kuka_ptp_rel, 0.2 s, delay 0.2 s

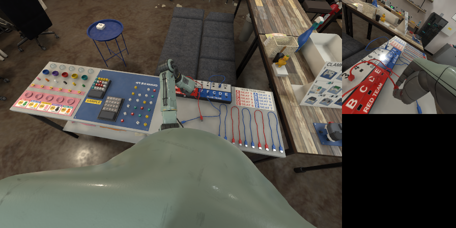R joints -16 27 83 -37 -110 94, 658 45 122, 10 5 -99, 2 -100 -5, 2, tips 19 41 148, 21 70 150, 9 54 75, -13 52 67. Torso joints 630. Base. Camera 93 15 861, 45 11 -88, 23 -97 0

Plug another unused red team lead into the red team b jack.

PTP_REL {A1 -0.76, A2 1.22, A3 -2.60, A4 2.16, A5 2.68, A6 6.31}
GRIP(0.0)
SET_thumb({thumb_x 0.6, thumb_y 3.9, thumb_z -1.5})
SET_index({index_x 1.1, index_y -3.5, index_z -1.2})
